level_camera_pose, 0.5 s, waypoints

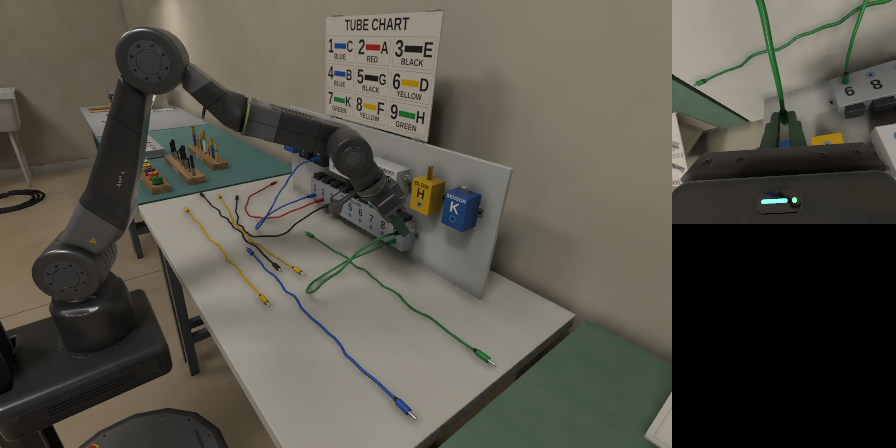R 151 379 734, 55 82 17, -30 1 95, 11. Base. Camera 1422, 1 45 89, 100 -1 0
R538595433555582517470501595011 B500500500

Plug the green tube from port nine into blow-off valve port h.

R543588451548582532445500584000
